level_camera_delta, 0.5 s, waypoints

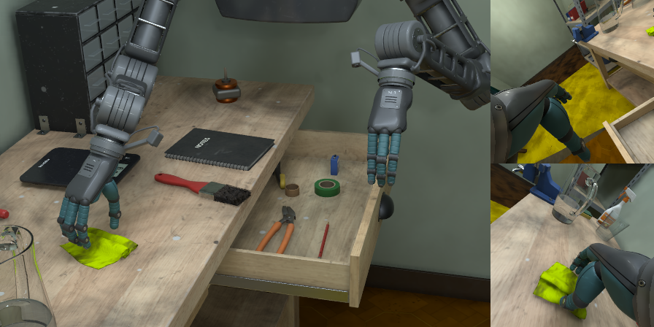R -295 718 1217, 1 100 0, -60 1 -80, 58, tips 15 10 125, 21 83 126, 4 83 125, -12 84 122. L 214 630 1269, 0 100 0, 30 0 95, 96, tips 15 12 123, 21 -106 124, 4 -106 125, -13 -107 122. Camera 1637, -2 44 90, 100 4 0

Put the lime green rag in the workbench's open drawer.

R500525500500500500501t500500500i500500500m500500500r500499500 L500500500
